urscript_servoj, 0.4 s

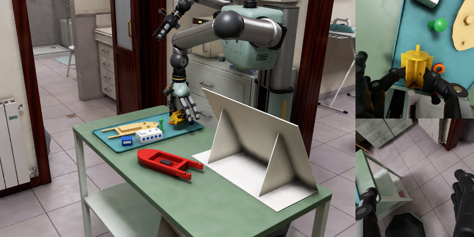R joints 84 125 -57 142 -63 11 -139, 372 -467 302, 68 4 -73, -15 -97 -20, 126, tips 0 -75 145, 23 74 147, 0 74 147, -23 74 147. L joints 107 38 -116 119 -70 4 -71, 451 174 79, 1 0 -100, 50 -87 0, 14, tips 0 17 143, 23 -84 143, 0 -14 145, -23 -86 141. Torso joints 712. Base. Camera 900 1587 654, -28 -88 -37, -95 30 1
servoj([1.4697, 2.1900, -0.9862, 2.4763, -1.0984, 0.1899, -2.4258]) # right
rq_move(0) # right
set_thumb([0.000, -0.075, 0.145]) # right
set_index([0.023, 0.074, 0.147]) # right
set_middle([0.000, 0.074, 0.147]) # right
set_ring([-0.023, 0.074, 0.147]) # right
servoj([1.8752, 0.6556, -2.0212, 2.0803, -1.2282, 0.0777, -1.2367]) # left
rq_move(227) # left
set_thumb([0.000, 0.017, 0.143]) # left
set_index([0.023, -0.084, 0.143]) # left
set_middle([0.000, -0.014, 0.145]) # left
set_ring([-0.023, -0.086, 0.141]) # left
set_torso([0.712])
set_base([0.000, 0.000, 0.0000])

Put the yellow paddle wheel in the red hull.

servoj([1.4691, 2.1887, -0.9858, 2.4769, -1.0987, 0.1886, -2.4244]) # right
servoj([2.0591, 0.6435, -2.0603, 1.9435, -1.2569, 0.2973, -1.3742]) # left
rq_move(254) # left
set_thumb([0.000, -0.005, 0.132]) # left
set_index([0.023, -0.079, 0.145]) # left
set_middle([0.000, 0.021, 0.124]) # left
set_ring([-0.023, -0.079, 0.145]) # left
set_base([0.000, 0.000, -0.0003])
